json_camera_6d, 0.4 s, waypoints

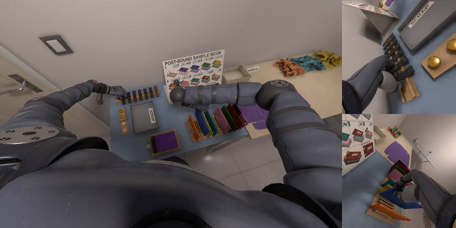R 158 -25 645, 17 48 86, 95 -30 -1, 0, tips 16 40 124, 25 55 125, 9 55 125, -10 40 62, -20 38 55. L -362 -117 863, -4 30 95, -96 24 -12, 11, tips 15 -29 125, 15 -65 126, 6 -43 74, -10 -40 66, -21 -39 60. Base. Head 13 63. Camera 736, 0 -45 -89
{"right": {"position": [0.158, -0.025, 0.645], "rotation": [-0.253, -0.821, 0.512, 0.953, -0.303, -0.014], "gripper": 0.000, "thumb": [0.016, 0.040, 0.124], "index": [0.025, 0.055, 0.125], "middle": [0.009, 0.055, 0.125], "ring": [-0.010, 0.040, 0.062], "little": [-0.020, 0.038, 0.055]}, "left": {"position": [-0.362, -0.117, 0.863], "rotation": [0.268, 0.921, -0.281, -0.962, 0.243, -0.121], "gripper": 0.011, "thumb": [0.015, -0.029, 0.125], "index": [0.015, -0.065, 0.126], "middle": [0.006, -0.043, 0.074], "ring": [-0.010, -0.040, 0.066], "little": [-0.021, -0.039, 0.060]}, "base": [0.000, 0.000, 0.000], "head": [0.234, 1.100]}

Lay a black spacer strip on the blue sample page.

{"right": {"position": [0.169, -0.048, 0.600], "rotation": [-0.186, -0.844, 0.503, 0.979, -0.115, 0.169], "gripper": 0.000, "thumb": [0.019, 0.071, 0.108], "index": [0.020, 0.040, 0.118], "middle": [0.005, 0.039, 0.117], "ring": [-0.010, 0.041, 0.062], "little": [-0.020, 0.038, 0.054]}, "left": {"position": [-0.362, -0.117, 0.862], "rotation": [0.274, 0.921, -0.278, -0.960, 0.247, -0.129], "gripper": 0.000, "thumb": [0.016, -0.035, 0.122], "index": [0.016, -0.058, 0.124], "middle": [0.007, -0.043, 0.070], "ring": [-0.010, -0.040, 0.062], "little": [-0.020, -0.039, 0.057]}, "base": [0.000, 0.000, -0.001], "head": [0.233, 1.100]}
